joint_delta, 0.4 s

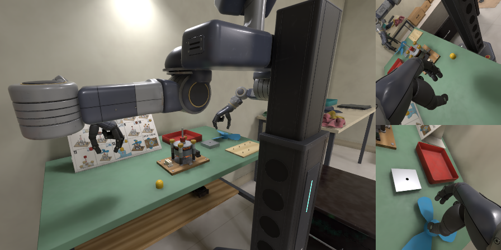R joints 89 76 -91 105 96 -61 -34, 419 -309 86, -1 0 -100, 70 71 0, 54, tips 15 12 125, 24 81 126, 6 81 126, -10 40 66, -21 39 60. L joints 88 89 -86 89 125 -104 -104, 320 385 153, 1 0 -100, 35 94 0, 40, tips 15 -19 124, 24 -74 125, 7 -74 125, -10 -40 66, -22 -39 59. Torso joints 527. Base. Camera -312 503 388, 78 -58 -26, -60 -80 -2

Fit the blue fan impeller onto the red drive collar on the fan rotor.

R522490491457475524518499t500500500i500500500m500499500l500500500 Lt500500500i500500500m500500500r500500500l500500500
